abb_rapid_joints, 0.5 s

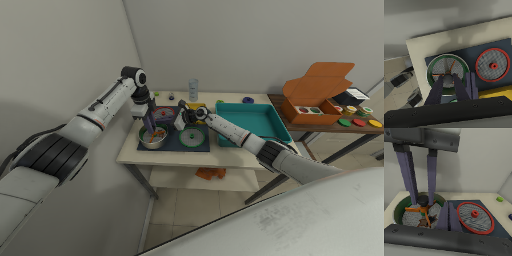R joints 39 20 -43 67 -94 36 -54, 654 -14 63, 52 75 -41, 82 -57 0, 3. L joints 71 -7 -54 38 48 -96 -79, 595 24 84, 0 0 -100, 91 -42 0, 30. Torso joints 387. Camera 143 -25 553, 62 -21 -75, -32 -95 0
T_ROB_R: MoveAbsJ [39.2,19.9,-42.9,67.1,-93.7,35.5,-54.4], vmax, fine, tool0;
T_ROB_R: g_MoveTo 2.9;
T_ROB_L: MoveAbsJ [71.1,-6.7,-53.7,37.9,48.1,-96.0,-79.0], vmax, fine, tool0;
T_ROB_L: g_MoveTo 29.8;
Set_torso [386.9];

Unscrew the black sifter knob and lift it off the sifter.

T_ROB_R: MoveAbsJ [39.3,19.8,-42.8,66.8,-93.5,35.8,-54.4], vmax, fine, tool0;
T_ROB_R: g_MoveTo 0.3;
T_ROB_L: MoveAbsJ [70.4,-8.7,-48.5,35.8,42.5,-97.1,-18.9], vmax, fine, tool0;
T_ROB_L: g_MoveTo 0.0;
